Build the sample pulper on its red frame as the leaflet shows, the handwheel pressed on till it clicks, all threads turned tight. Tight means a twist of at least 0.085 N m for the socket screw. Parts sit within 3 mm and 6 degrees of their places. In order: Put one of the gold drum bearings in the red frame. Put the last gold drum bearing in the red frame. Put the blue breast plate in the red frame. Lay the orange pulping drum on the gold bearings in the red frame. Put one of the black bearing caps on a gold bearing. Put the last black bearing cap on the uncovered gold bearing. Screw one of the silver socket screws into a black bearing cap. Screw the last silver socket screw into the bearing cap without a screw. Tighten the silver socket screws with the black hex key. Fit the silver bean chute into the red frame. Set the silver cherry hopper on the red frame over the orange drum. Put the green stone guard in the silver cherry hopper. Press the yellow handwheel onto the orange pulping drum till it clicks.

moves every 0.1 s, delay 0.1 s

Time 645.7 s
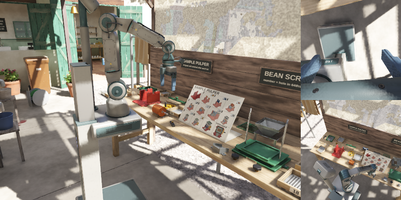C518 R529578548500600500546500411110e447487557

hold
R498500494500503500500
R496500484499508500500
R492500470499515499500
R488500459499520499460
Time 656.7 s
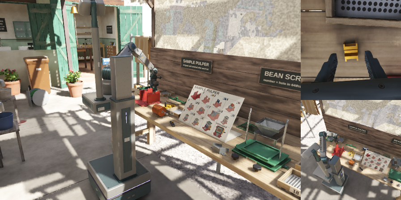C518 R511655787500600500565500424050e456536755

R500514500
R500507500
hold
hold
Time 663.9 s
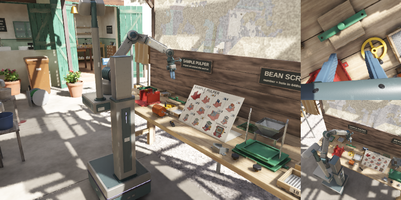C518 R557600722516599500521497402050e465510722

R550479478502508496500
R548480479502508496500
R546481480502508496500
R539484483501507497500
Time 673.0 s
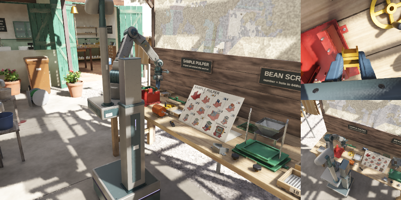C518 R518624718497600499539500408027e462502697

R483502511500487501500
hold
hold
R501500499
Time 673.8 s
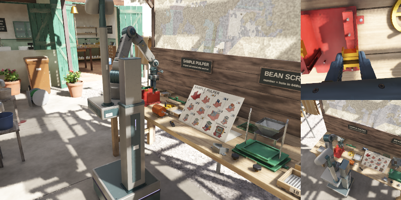C518 R510625724497600498558500419027e459502696

R502513501500501501500
R501514500
R501512500
R500509500
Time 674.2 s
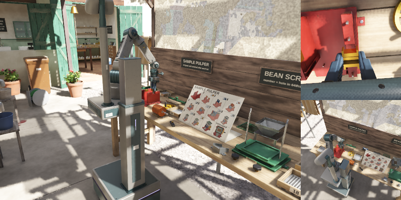C518 R510631724496600498557501418027e462504699

hold
R500501500
hold
hold
R499500500499500500500
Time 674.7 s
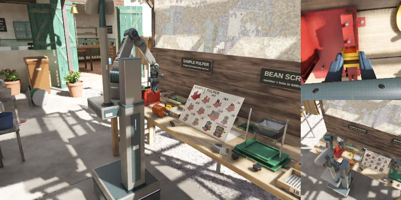C518 R510632724496600498557501418027e463505701

R499502501e496503505
R499503501e497503506
R500504500e500502504
R500504499
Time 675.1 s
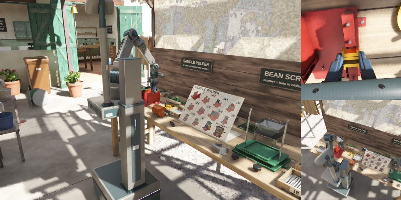C518 R510633724496600497558500418027e462506702

R500504500
hold
hold
hold
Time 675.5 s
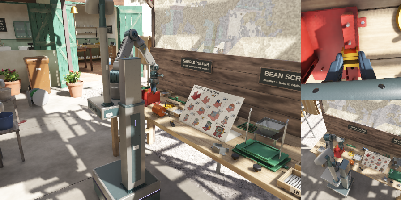C518 R510635724496600497557500418027e463507703

R500502500
R500504500
R500506499
R500507499
R499507500
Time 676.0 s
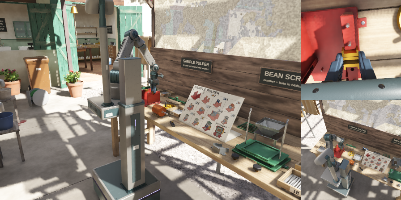C518 R510636724496600497558500418027e464508704

R499506500
hold
hold
R500502499500500500513
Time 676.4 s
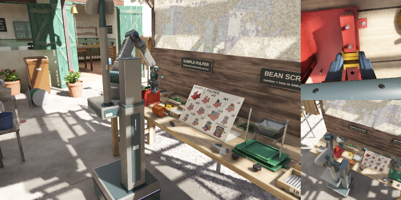C518 R510638724496600497558500418027e465509705

hold
R500501500
hold
R500498500
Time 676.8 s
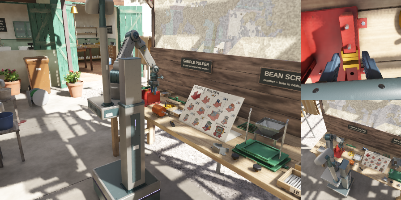C518 R510639724496600497558500418040e465509705

R500493500
R501485500
R505477498500502499500
R511473494500505499500
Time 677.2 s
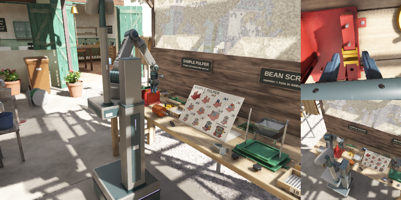C518 R510635724496600497557500418040e464507704

R524474487500511499500
R537479480500517499500
R548487475500522499500
R553494473500525499505
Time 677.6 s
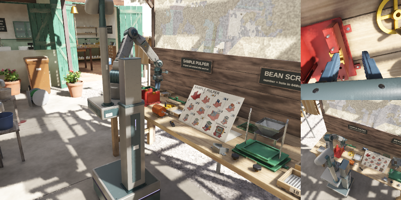C518 R522625718498600498541499409040e463504699

R555500472501526498500
R555503471501526498500
R555504471501526498500
R555504472501526498500
